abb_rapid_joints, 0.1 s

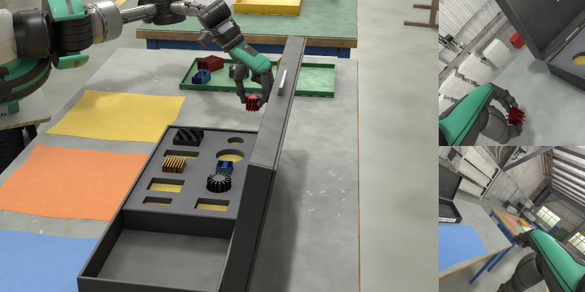R joints 20 111 42 125 87 -68 53, 498 -250 316, 43 0 -90, 90 0 43, 96, tips 15 -12 123, 21 106 124, 4 106 125, -13 107 122, -28 104 102. L joints 108 112 -80 116 66 -76 50, 423 572 67, 0 0 -100, -71 -71 0, 27, tips 15 -23 125, 24 -66 126, 6 -66 125, -10 -41 57, -21 -41 52. Torso joints 118. Base. Camera 1809 -104 719, -82 35 -45, 39 92 -1
T_ROB_R: MoveAbsJ [20.0,110.9,41.6,125.4,86.9,-67.8,52.7], vmax, fine, tool0;
T_ROB_R: g_MoveTo 96.0;
T_ROB_R: Set_thumb [14.9,-12.0,123.1];
T_ROB_R: Set_index [21.1,105.7,124.2];
T_ROB_R: Set_middle [3.9,106.3,125.3];
T_ROB_R: Set_ring [-12.5,106.7,121.6];
T_ROB_R: Set_little [-28.2,104.4,102.2];
T_ROB_L: MoveAbsJ [108.4,111.5,-79.6,115.5,66.3,-76.1,50.4], vmax, fine, tool0;
T_ROB_L: g_MoveTo 27.3;
T_ROB_L: Set_thumb [14.7,-23.5,124.6];
T_ROB_L: Set_index [24.3,-65.9,125.8];
T_ROB_L: Set_middle [5.7,-65.8,125.2];
T_ROB_L: Set_ring [-10.2,-41.1,57.1];
T_ROB_L: Set_little [-21.5,-40.9,51.5];
Set_torso [118.0];
Set_base [0.0,0.0,0.0];

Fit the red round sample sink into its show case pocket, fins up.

T_ROB_L: MoveAbsJ [108.2,106.4,-76.8,115.2,65.3,-81.2,54.9], vmax, fine, tool0;
T_ROB_L: g_MoveTo 12.9;
T_ROB_L: Set_thumb [15.9,-34.3,122.6];
T_ROB_L: Set_index [23.2,-59.0,123.9];
T_ROB_L: Set_middle [5.6,-62.5,124.2];
T_ROB_L: Set_ring [-10.4,-41.1,57.2];
T_ROB_L: Set_little [-20.9,-40.6,51.6];
